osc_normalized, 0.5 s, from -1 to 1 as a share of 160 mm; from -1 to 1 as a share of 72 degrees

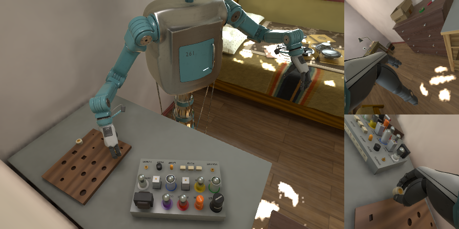R 281 -513 94, 0 0 -100, 98 -21 0, 21, tips 15 30 124, 24 66 125, 7 66 125. L 396 423 206, 0 0 -100, -100 0 0, 96, tips 15 12 123, 21 -106 124, 4 -106 125. Base. Camera 862 -517 816, -64 32 -70, 47 88 -3

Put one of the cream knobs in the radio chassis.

[0.735, 0.432, 0.250, -0.003, -0.005, 0.089, 0.87, 0.000, 0.000, 0.000, 0.000, 0.000, 0.000, 0.000, 0.000, 0.000, 0.000, 0.000, 0.000, 0.000, 0.000, 0.000, -1.00, 0.000, 0.000, 0.000, 0.000, 0.000, 0.000, 0.000, 0.000, 0.000, 0.000, 0.000, 0.000]
